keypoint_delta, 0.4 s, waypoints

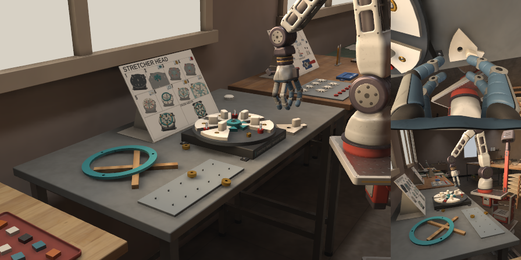R 337 477 1584, 10 99 -13, 74 1 68, 42, tips 18 -29 147, 18 29 147, -18 29 146, -18 -28 146. Base. Camera 584, -1 34 94, 100 2 0

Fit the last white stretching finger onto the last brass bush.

R549516511477501507504501483t500500500i500500500m500499500r500501500 B500500500
